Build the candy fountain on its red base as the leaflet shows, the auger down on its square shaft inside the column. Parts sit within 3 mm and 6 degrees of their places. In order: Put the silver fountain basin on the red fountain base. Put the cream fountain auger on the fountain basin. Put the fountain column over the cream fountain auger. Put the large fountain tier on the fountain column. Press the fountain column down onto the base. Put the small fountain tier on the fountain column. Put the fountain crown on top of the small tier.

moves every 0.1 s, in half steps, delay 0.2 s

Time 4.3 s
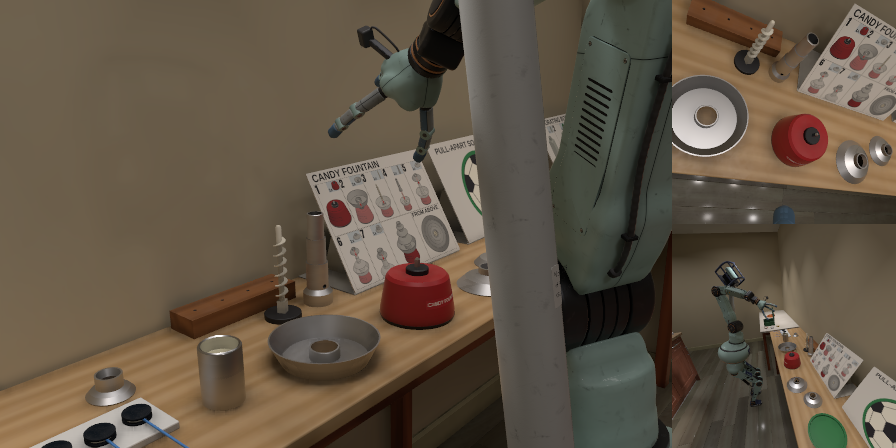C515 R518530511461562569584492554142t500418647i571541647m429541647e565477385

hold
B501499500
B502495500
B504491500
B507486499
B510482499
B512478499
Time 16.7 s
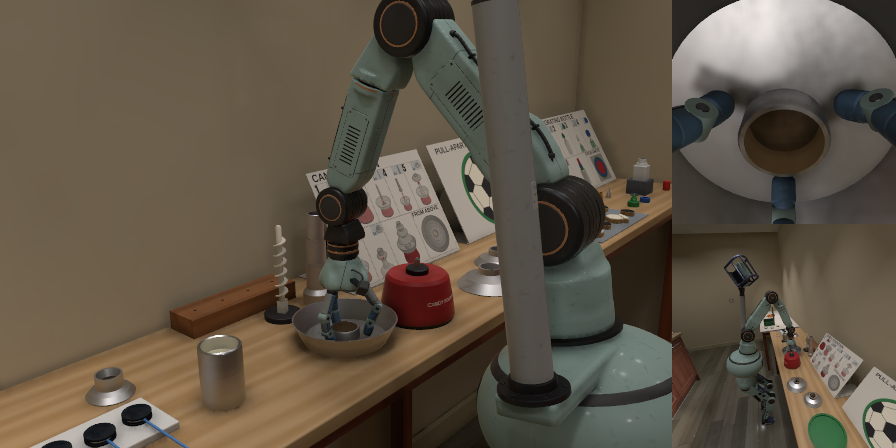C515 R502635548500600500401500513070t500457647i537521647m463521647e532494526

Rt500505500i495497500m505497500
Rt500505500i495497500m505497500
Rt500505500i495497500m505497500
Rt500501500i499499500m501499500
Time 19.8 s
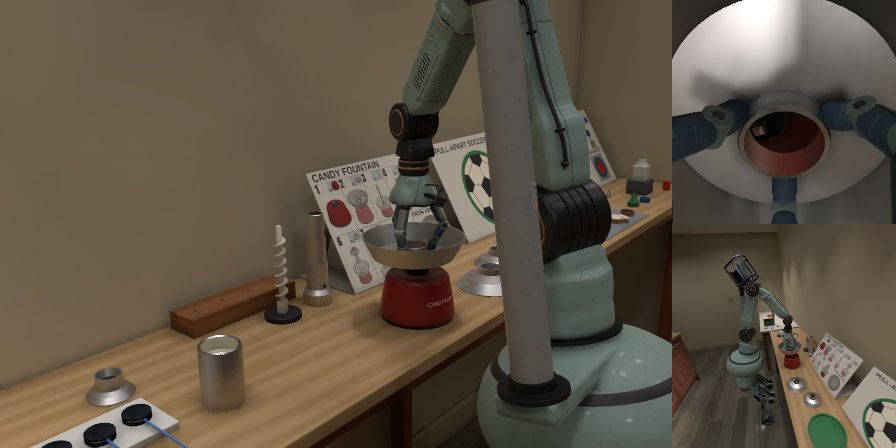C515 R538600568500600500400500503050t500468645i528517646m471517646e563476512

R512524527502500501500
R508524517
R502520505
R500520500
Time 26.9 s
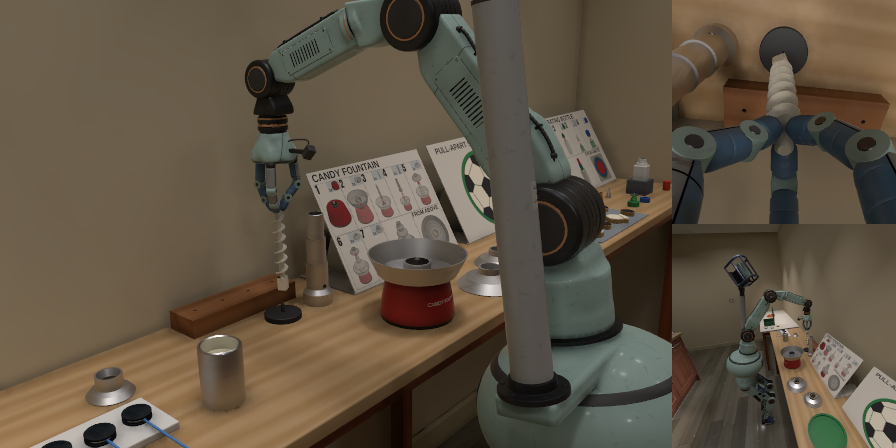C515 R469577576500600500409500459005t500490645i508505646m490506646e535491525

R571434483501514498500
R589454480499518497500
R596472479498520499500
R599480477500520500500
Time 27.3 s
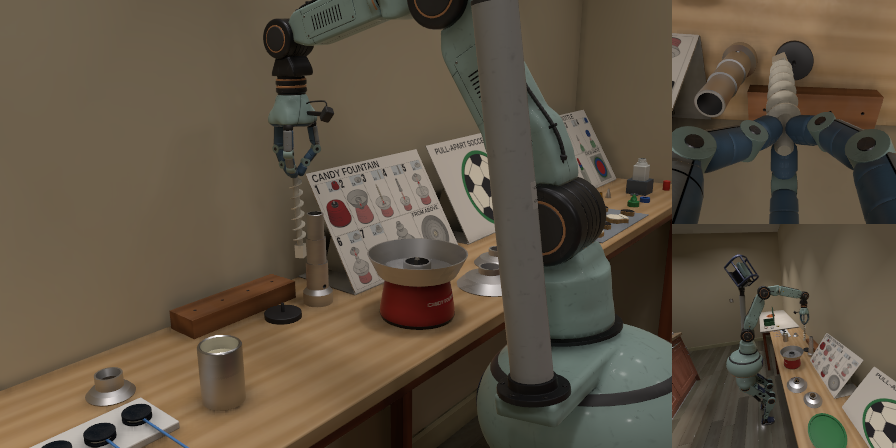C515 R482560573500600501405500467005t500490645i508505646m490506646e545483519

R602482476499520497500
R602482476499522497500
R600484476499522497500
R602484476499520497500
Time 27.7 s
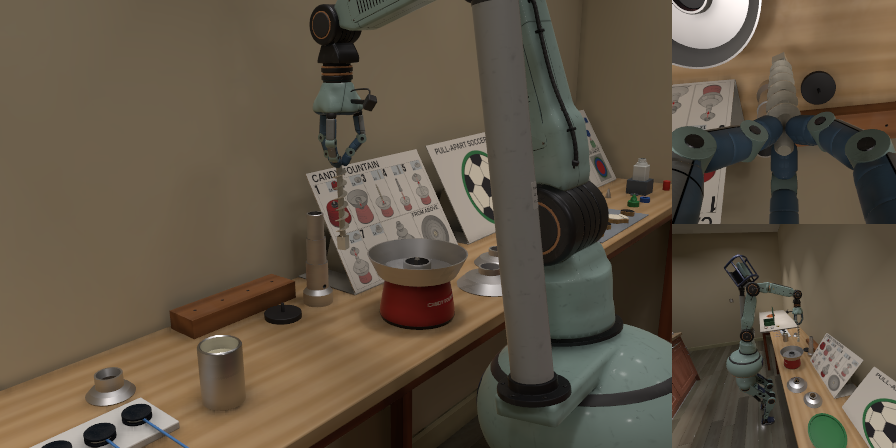C515 R504555569500600500402500482005t500490645i508505646m490506646e560475508

R599484477498520499500
R588492479500518500500
R573504483501514498500
R545516491499508497500
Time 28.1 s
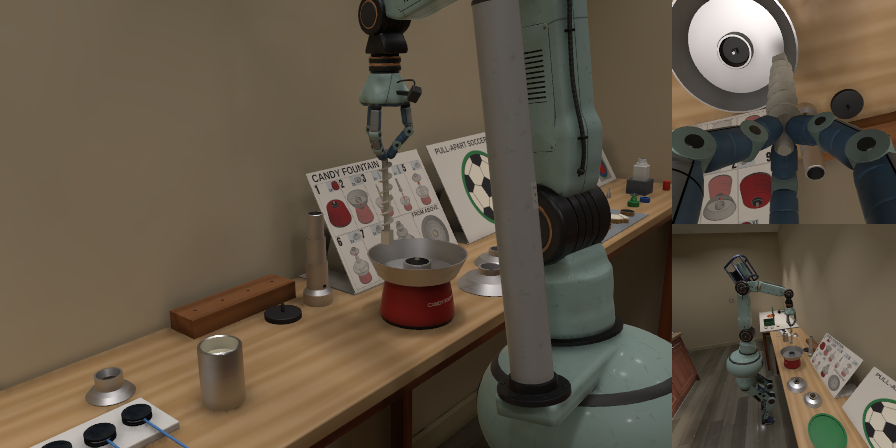C515 R525552564499600500400499498005t500490645i508505646m490506646e572472495

R516524498499504497500
R502518501
hold
hold
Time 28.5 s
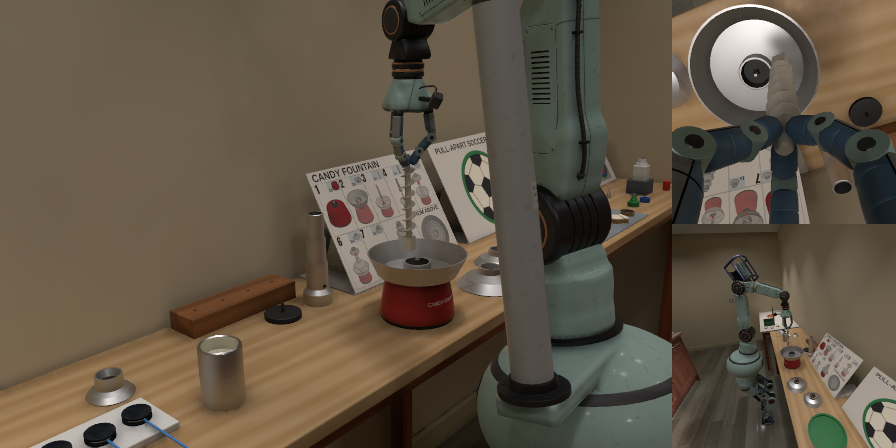C515 R534555562500600500400500504005t500490645i508505646m490506646e575471489

hold
R508502512
R515504526499502502500t500528479m537479462
R522508540501504503500
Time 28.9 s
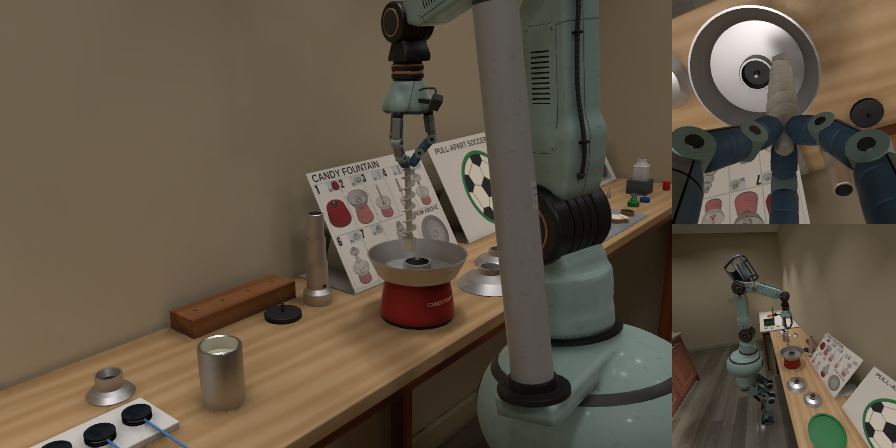C515 R534555562500600500400500503005t500490645i508505646m490506646e575471489

R526512546503504503500
R524514541
R518516529501502503500
R509518515
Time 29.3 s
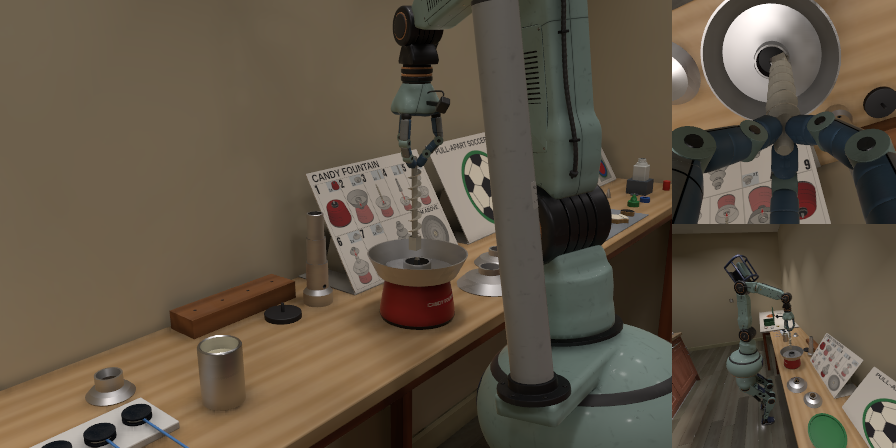C515 R539558571498600501400498506005t500490645i508505646m491506646e572472493

R503522503
R500522500
R500520500
R500520500
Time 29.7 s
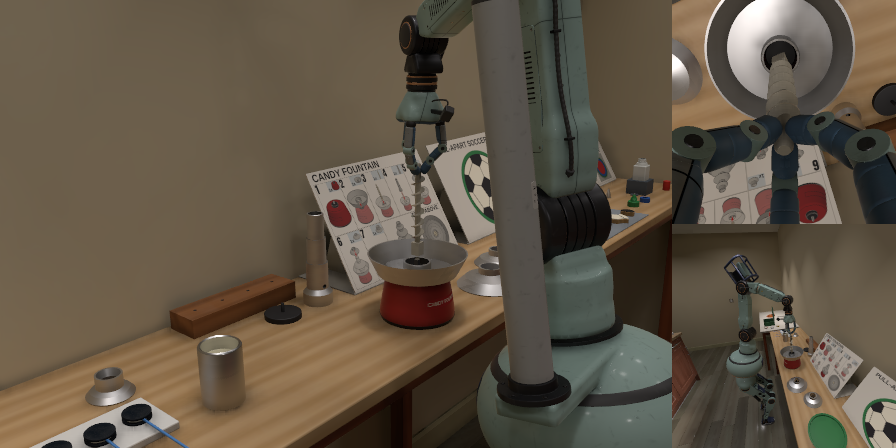C515 R540562574497600501400497507005t500490645i508505646m491506646e571472496

R500520500
R500520500
R500518500
hold
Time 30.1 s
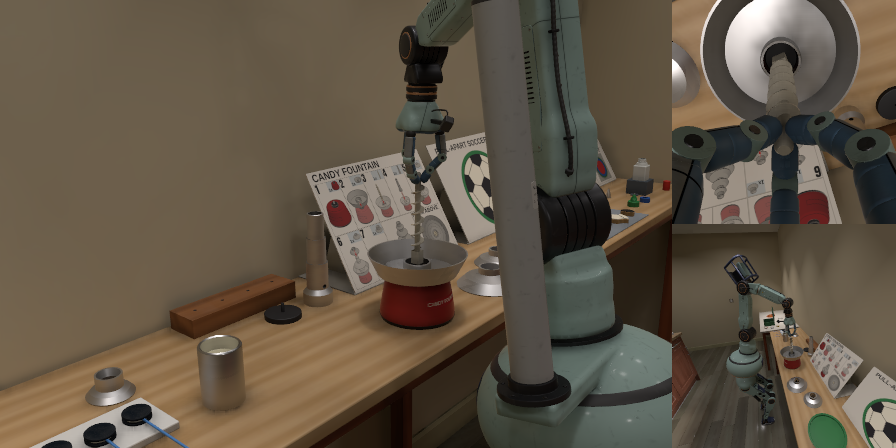C515 R540566574497600501400497507005t500490645i508505646m491506646e570472497

hold
Rt500522486i471483475m529482475
R500498500t500508496i489494493m511493493
Rt500499500i501500500m499501500
R500494500t500497500i502502500m498502500
R500482500t500496500i503502500m497502500
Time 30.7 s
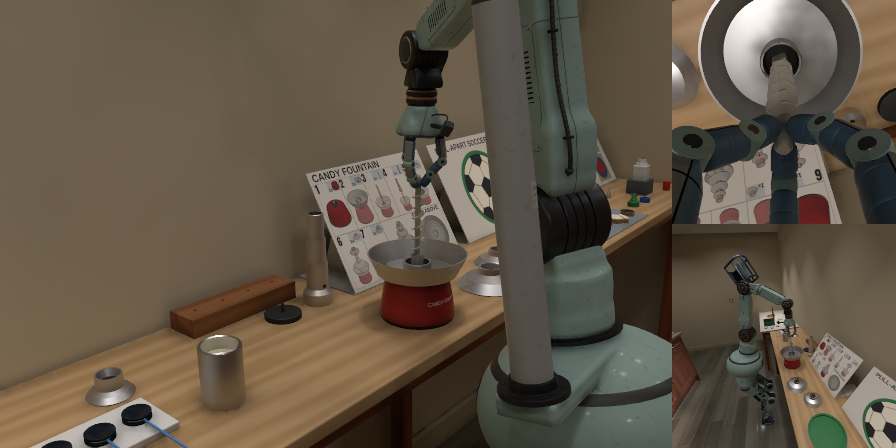C515 R540568574497600501400497507007t500489646i509505646m490506646e570472498

R498466499t500483500i516509499m486508500
R493444501502498501500t500476501i522513500m479512500
R482432505504496502500t500482500i518510500m483509500
R452462516509494504500t500492500i509505500
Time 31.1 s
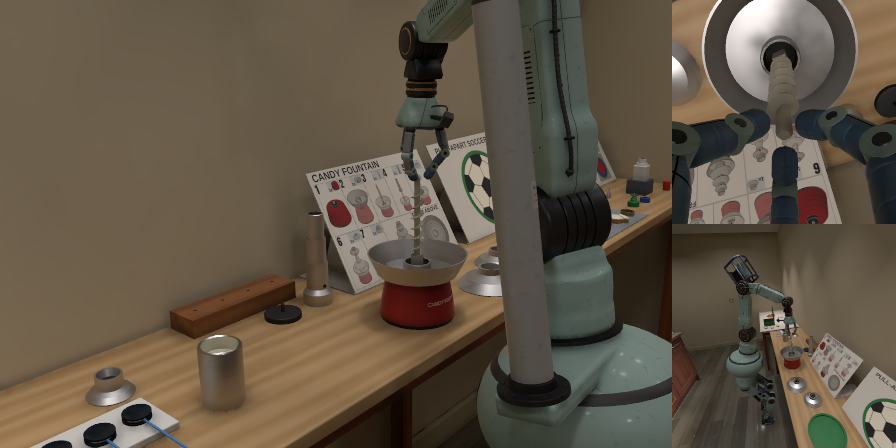C515 R540562574497600501400497506029t500476646i519511646m481511646e570472497

R422500529514490508500t500498500
R409524535514486508500
R407534534512486507500
R407538534508488506500
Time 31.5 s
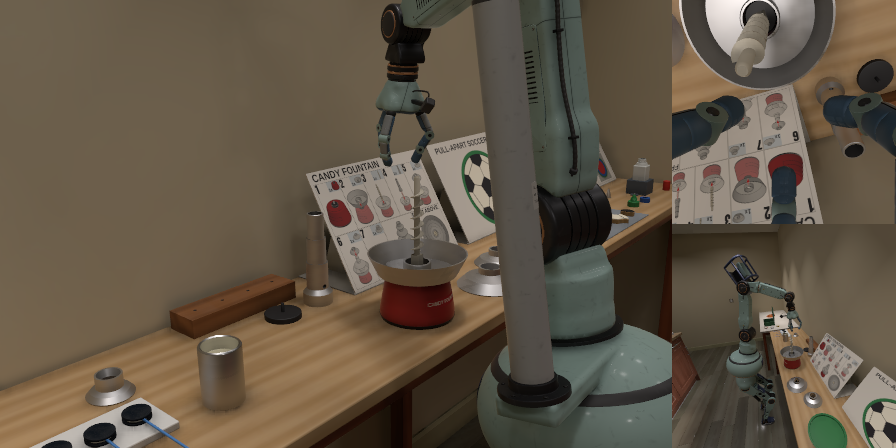C515 R527556579493599509400493500057t500463646i532518646m468518646e570472497

R407538534506486502500
R404538535501486498500
R406538536494486493500
R408538536489488491500
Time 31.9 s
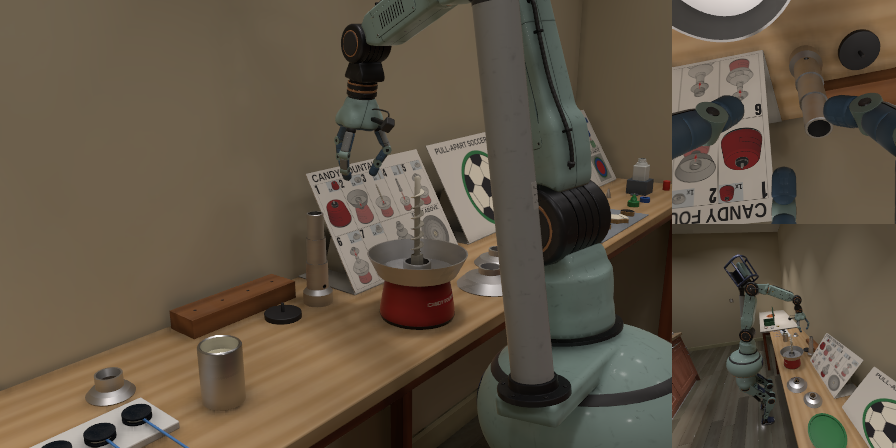C515 R507564586490599512401491489058t500463646i532518646m468519646e562475509

R409542535485488489500
R425548528487490490500
R446552520492492492500
R472546510
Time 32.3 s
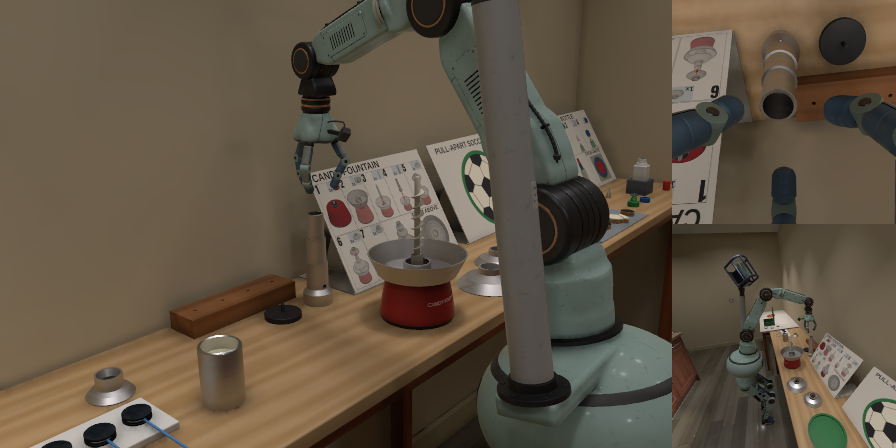C515 R487573593498600503402498480058t500463647i532518646m468519646e546486526

R492534503499498502500
R500518500
hold
hold
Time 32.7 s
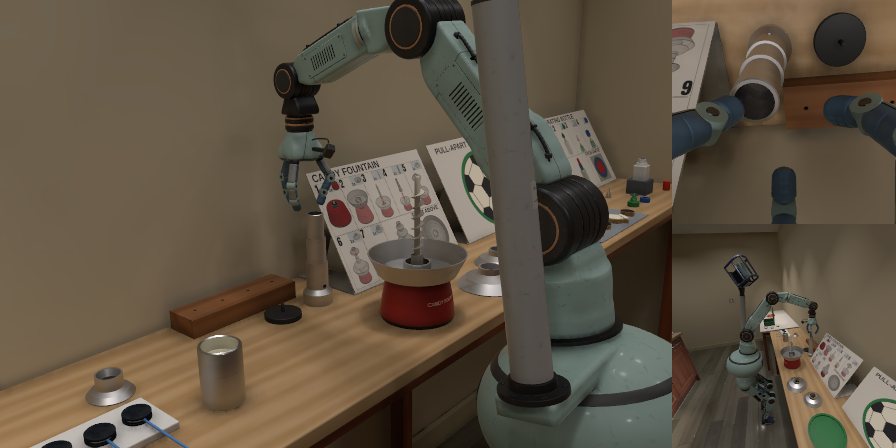C515 R481582595500600500403500477058t500463647i532518646m468519646e538494533

R512502503
R522506505
R528516506
R525526507
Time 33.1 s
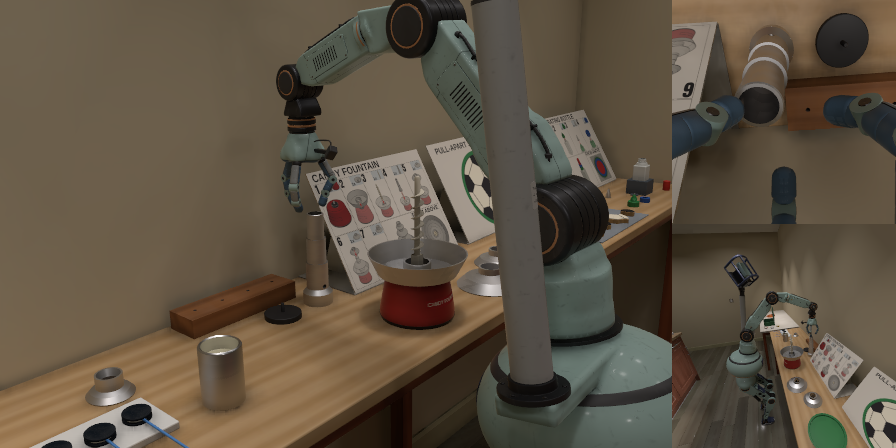C515 R483582595500600500403500477058t500463646i532518646m468519646e538494533

R514532504
R504534500
R500532500
R500524500
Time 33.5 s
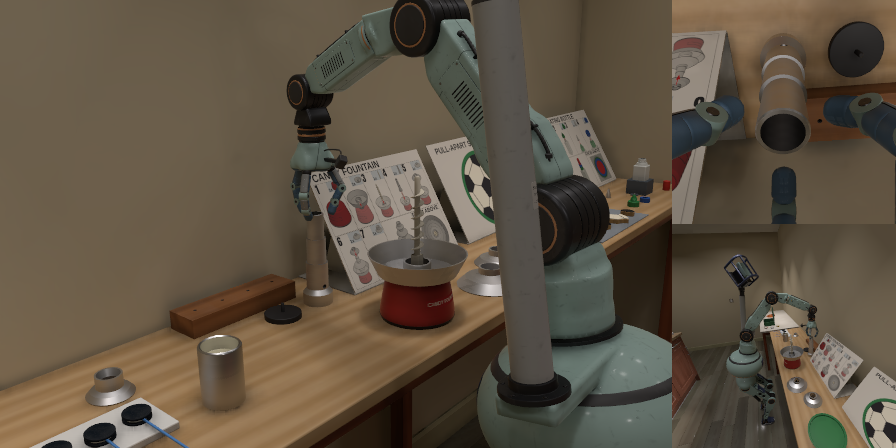C515 R487588596500600500403500477058t500463647i532518646m468519646e540494534

R500512500
hold
hold
Rt500505500i496498500m504498500
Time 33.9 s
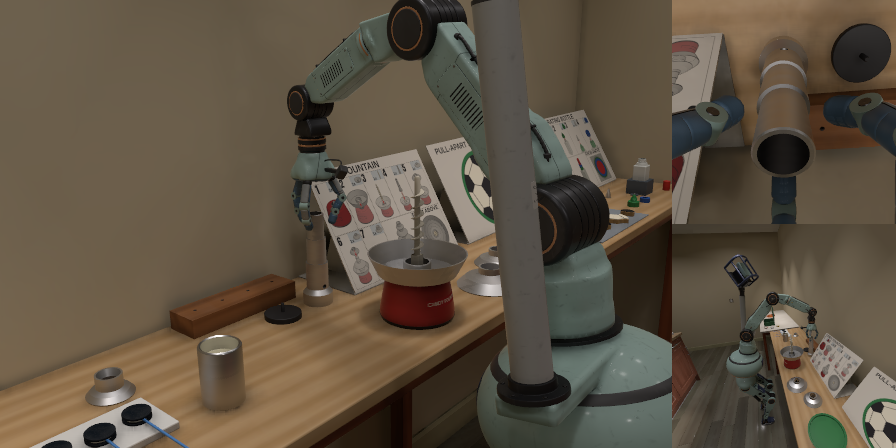C515 R487592596500600500403500477058t500463647i532518646m468519646e539495535

hold
Rt500505500i496498500m504498500
Rt500505500i496498500m504498500
Rt500505500i496498500m504498500
Rt500505500i496498500m504498500
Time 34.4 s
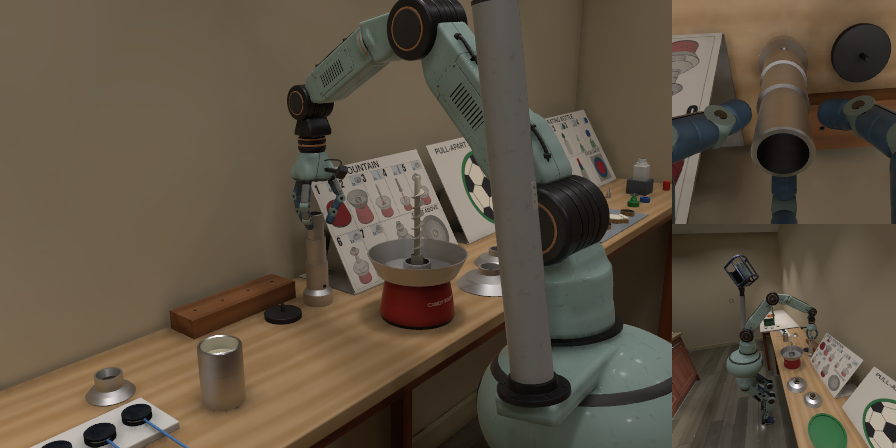C515 R487592596500600500403500477048t500469646i528516646m472516646e539495535

Rt500505500i496498500m504498500
Rt500505500i496498500m504498500
Rt500505500i496498500m504498500
Rt500499500i496497500m504497500
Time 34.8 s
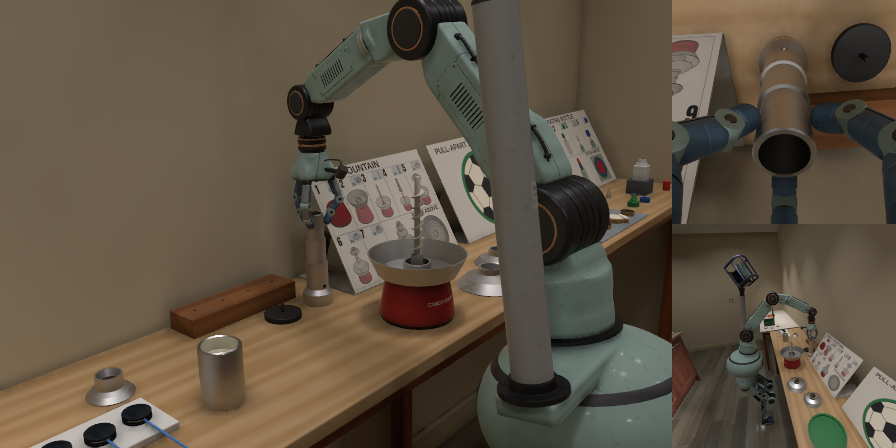C515 R487592596500600500403500477037t500475647i523514646m477514646e539495535

Rt500506497i492495497m508495497
Rt500520490i477486486m523486486
Rt500532482i465480474m535480474
Rt500534480i462479470m538478470
R500496500t500532480
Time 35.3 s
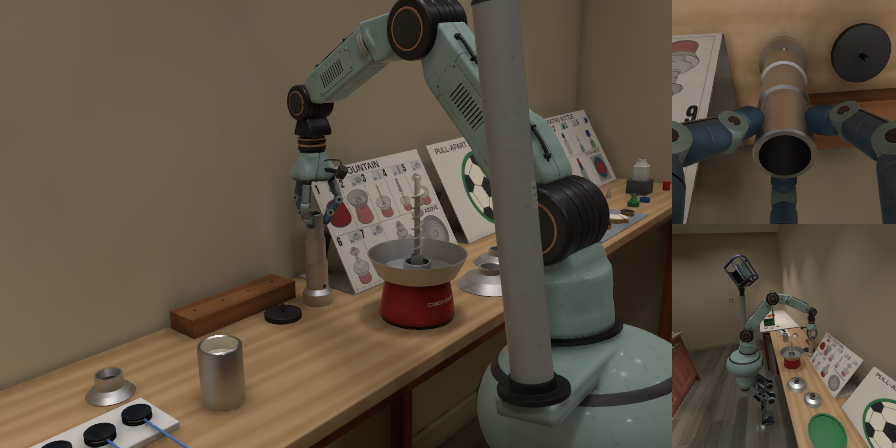C515 R487593596500600500403500477030t500477646i520512646m479512646e539495535

R500484500
R500466500t500531481i463478470
R503444499
R503426499
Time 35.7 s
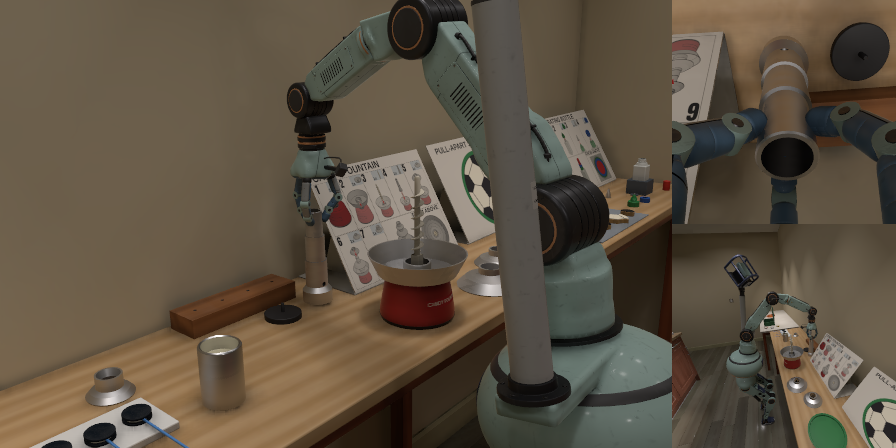C515 R487590596500600500403500477029t500479645i520512646m479512646e539495535

R503410497
R507402494501502498500
R516400487501504498500
R526406476498506499500
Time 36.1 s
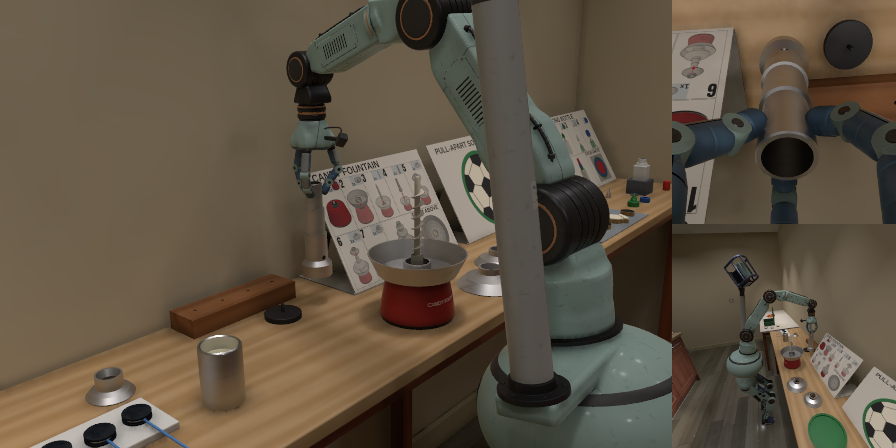C515 R488573596500600500403500477029t500479645i520512646m480512646e542491532

R538416467498508499500
R548422460500510500500
R555430454500510500500
R558434451498512499500
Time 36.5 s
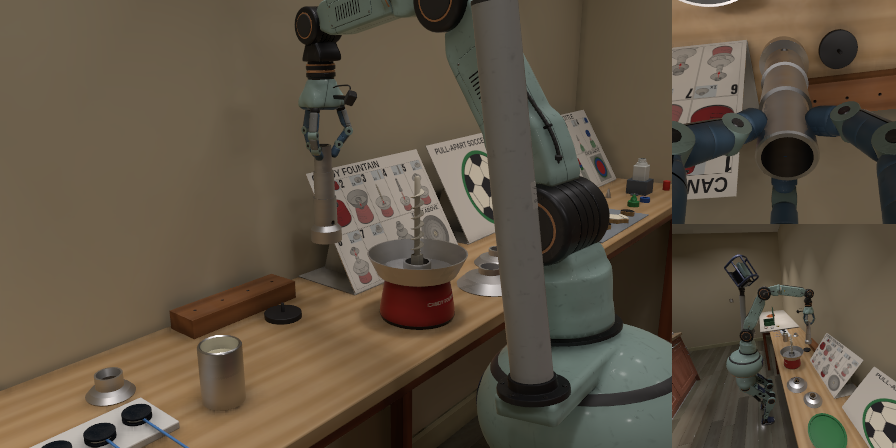C515 R495553590500600500402500482029t500479645i520512646m480512646e548484524

R559436449498512499500
R559436449498512499500
R560436447498512499500
R560436447498514499500
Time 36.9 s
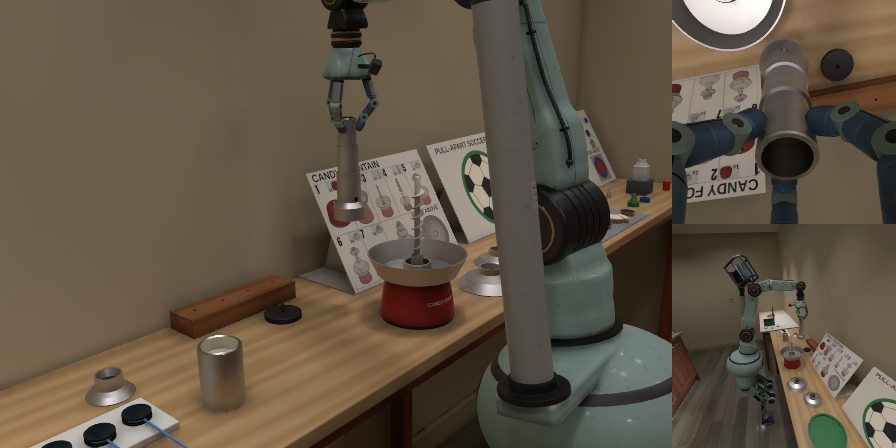C515 R508538579499600501400499491029t500479645i520512646m480512646e559476512

R559438449498514499500
R558438451499512497500
R554444456499510497500
R545452463500508500500
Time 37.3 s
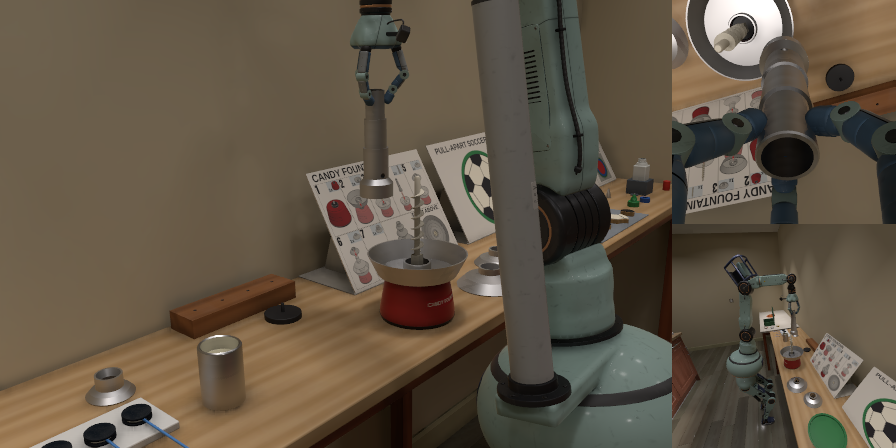C515 R521525568499600500400499501029t500479645i520512646m480512646e570472499

R531466474500506500500
R521478483498504499500
R510488491
Rt500530482i462478470m538479470
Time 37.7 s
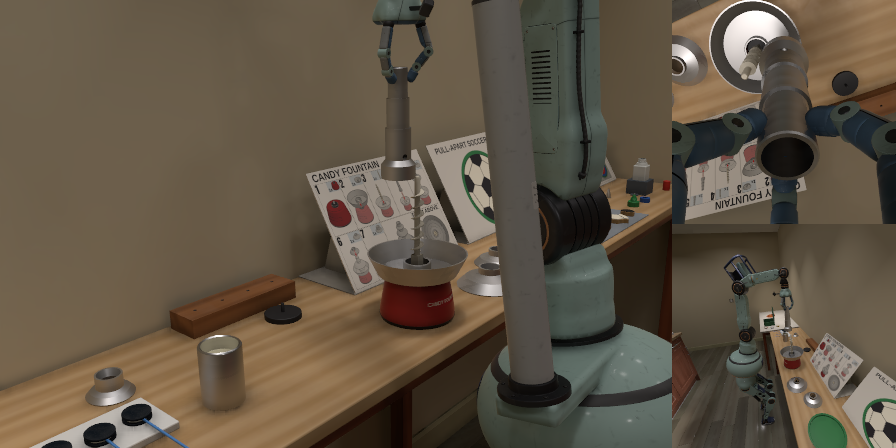C515 R530515561499600501400499507029t500479645i520512646m480512646e575471489

hold
hold
R508502512
R517506527
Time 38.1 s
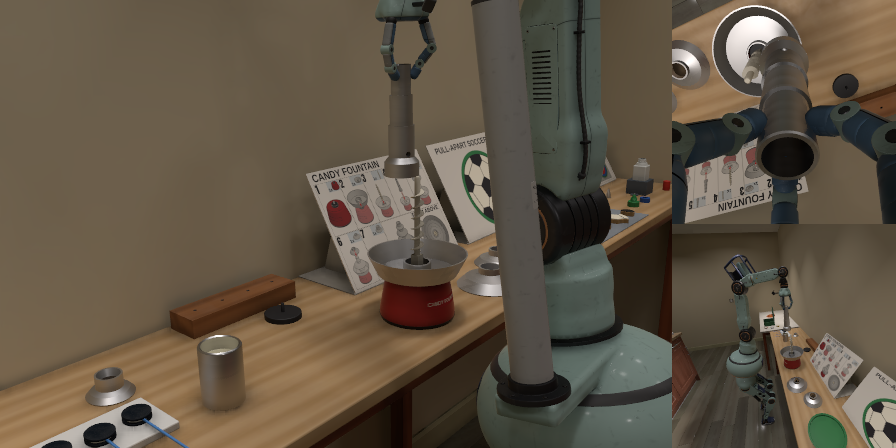C515 R531514560499600500400499508029t500479645i520512646m480512646e576471488

R527508542500502500500
R536512553
R534520552502500501500
R528528545
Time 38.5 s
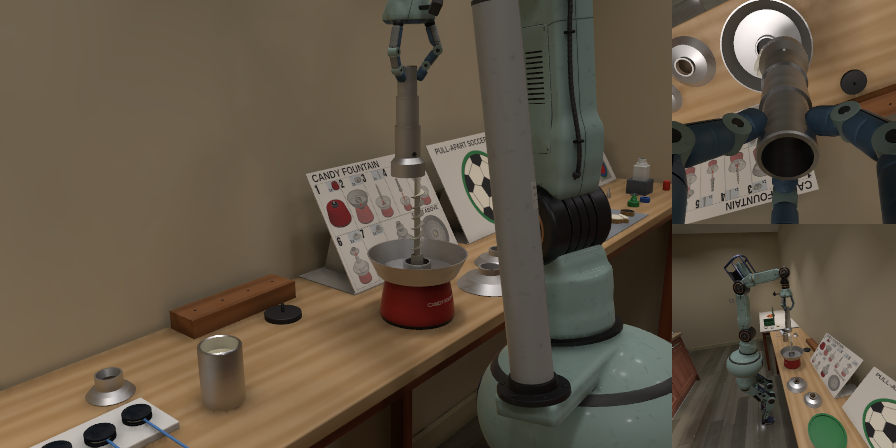C515 R535516567499600499400499508029t500479645i520512646m480513646e574471491

R518536525
R506544507
R500550500
R498556499
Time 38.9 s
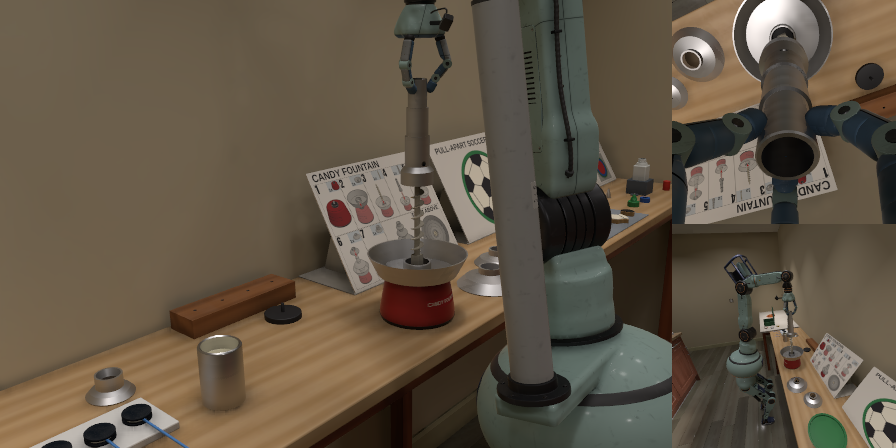C515 R540523575499600500400499508029t500479645i520512646m480513646e571472495

R500566500
R500576500
R500580500
R500580500
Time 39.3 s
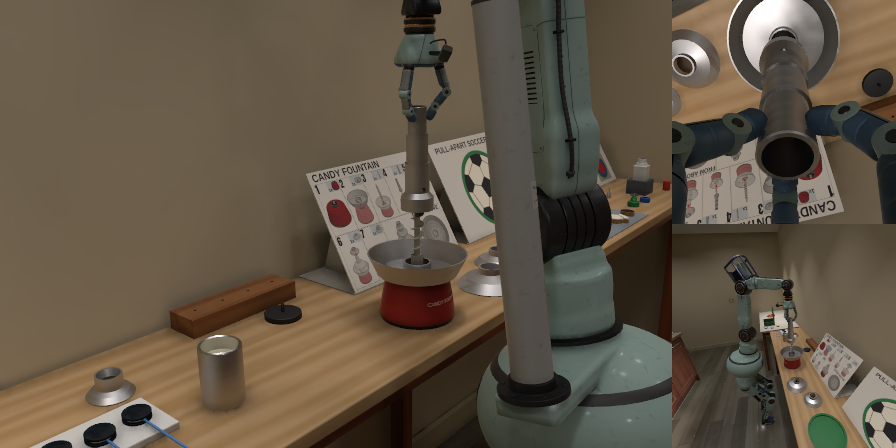C515 R540537575499600500400499508029t500479645i520512646m480513646e571472494

R500574500i461479469
R500566500
R500552500
R500532500
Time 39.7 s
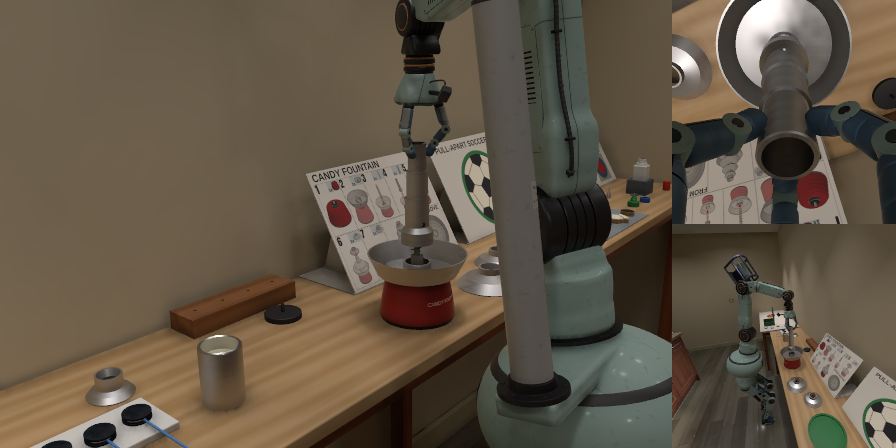C515 R540555575499600500400499508029t500479645i520512646m480513646e571472496

R500514500
hold
hold
R501508498
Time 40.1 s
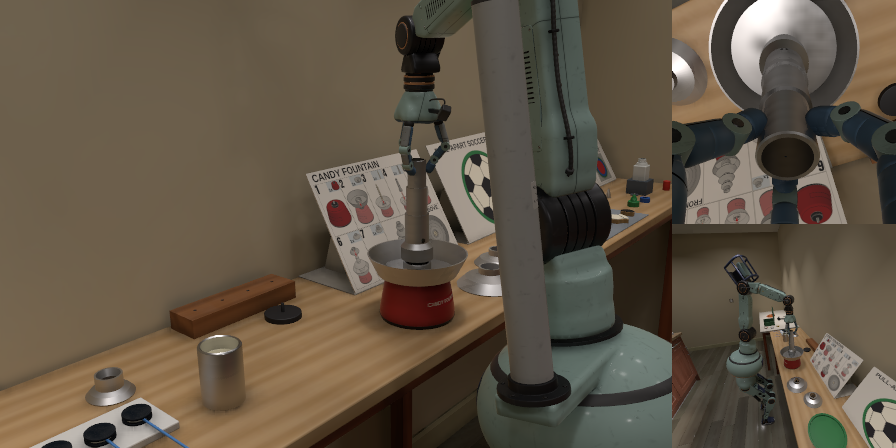C515 R540561575499600500400499508029t500479645i520512646m480513646e570472498

R501518498
R500522500
R500522500
R500520500
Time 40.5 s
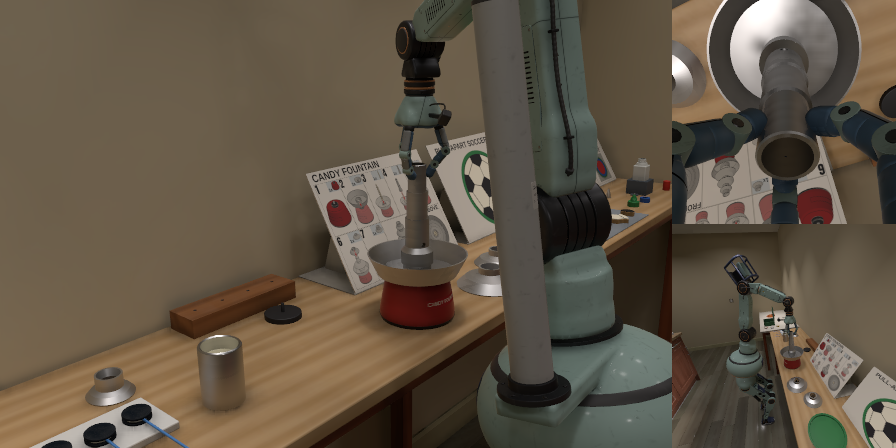C515 R540564575499600500400499508029t500479645i520512646m480513646e570472498

R500516500
R500510500
hold
hold
